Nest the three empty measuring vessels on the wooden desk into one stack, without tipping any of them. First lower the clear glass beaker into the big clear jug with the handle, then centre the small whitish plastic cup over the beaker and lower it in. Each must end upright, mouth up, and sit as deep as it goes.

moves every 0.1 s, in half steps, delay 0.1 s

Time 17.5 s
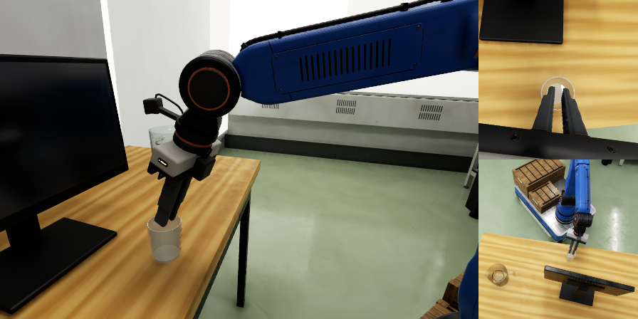C520 R461573363465592517543500590014

R498524503
R499516502499500502522
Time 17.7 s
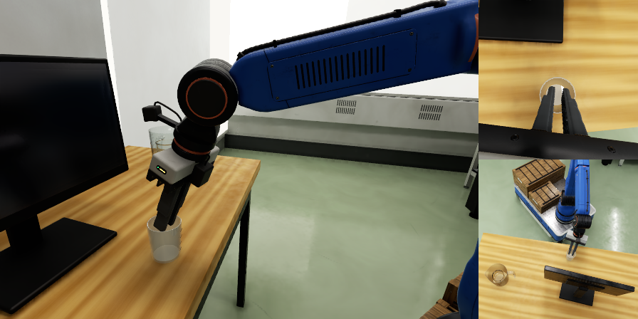C520 R461575363465592517543500590014

R503506500
R503502500
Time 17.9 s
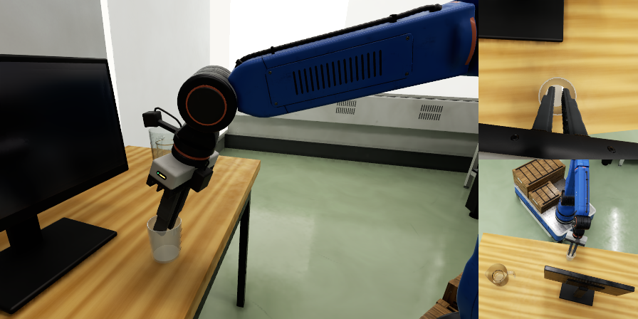C520 R460577364465592516543500590014

hold
hold
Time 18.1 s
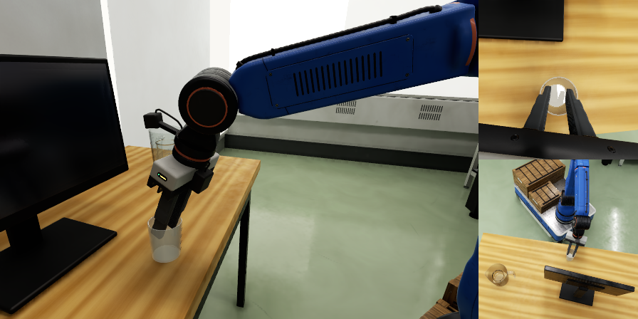C520 R461578364465592516543500590029

hold
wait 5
R500476507500504500500
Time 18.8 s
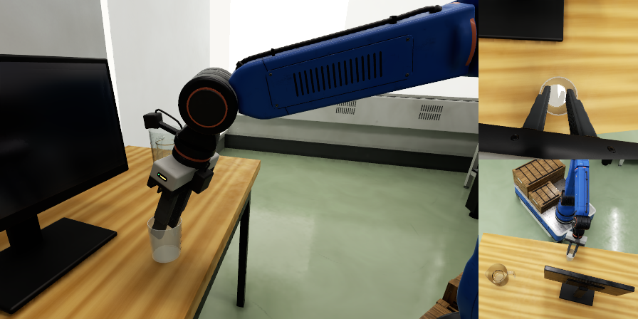C520 R461578364465592516543500590030

R496454519500506500500
R490438545502510501500
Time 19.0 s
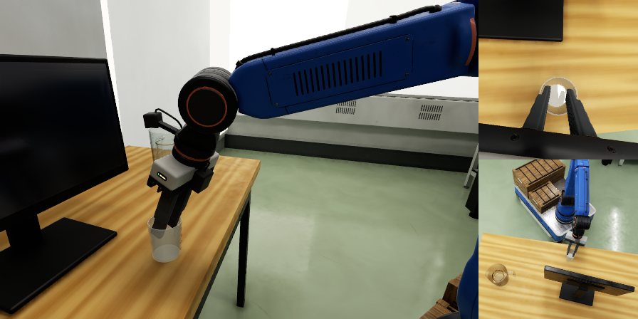C520 R460576364465592517544500590030

R485436571502514501500
R481438590500516500500
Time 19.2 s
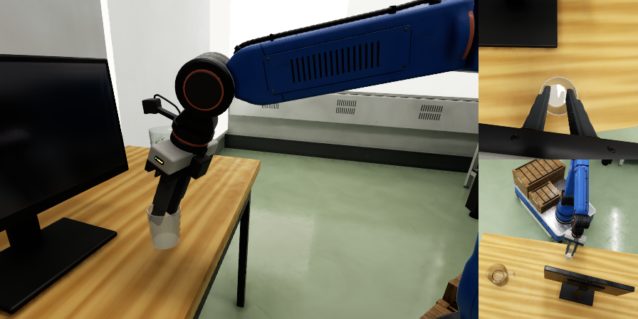C520 R459569370466592519548500588030

R478442598500516500500
R474446603500514500500
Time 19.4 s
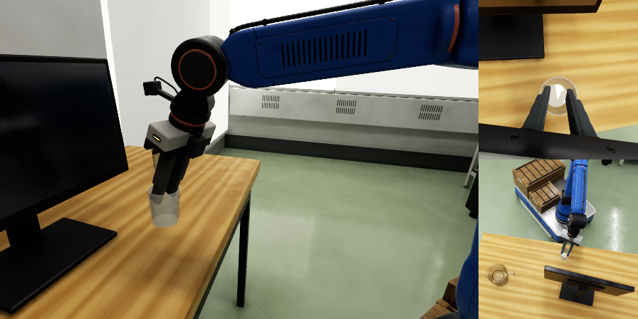C520 R457563380467592520553501585030

R476448604502516501500
R475452605502516501500
